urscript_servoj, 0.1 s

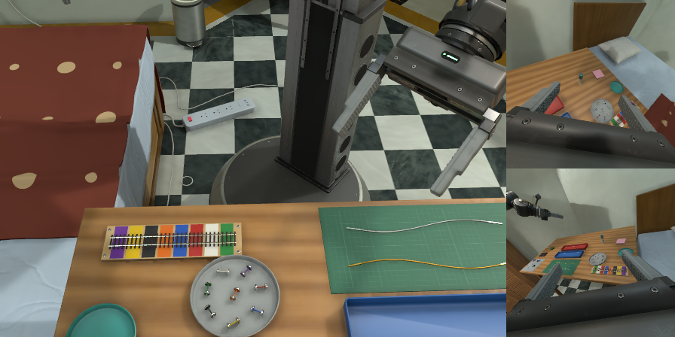R joints 24 44 -14 137 -53 -6 -99, 444 -125 1119, 39 90 -21, 90 -42 -11, 110. L joints -12 98 16 137 -45 -30 -52, 499 432 1151, 82 -5 -57, -5 -100 1, 108. Torso joints 796. Camera 842 534 1514, -49 -41 -76, -64 76 0
servoj([0.4118, 0.7703, -0.2519, 2.3897, -0.9209, -0.0988, -1.7330]) # right
rq_move(0) # right
servoj([-0.2107, 1.7184, 0.2714, 2.3959, -0.7779, -0.5315, -0.9103]) # left
rq_move(5) # left
set_torso([0.796])

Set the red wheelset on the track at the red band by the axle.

servoj([0.4078, 0.7699, -0.2510, 2.3863, -0.9194, -0.0967, -1.7387]) # right
servoj([-0.1638, 1.4253, 0.2943, 2.3038, -0.8933, -0.5282, -1.1774]) # left
rq_move(70) # left
set_torso([0.797])
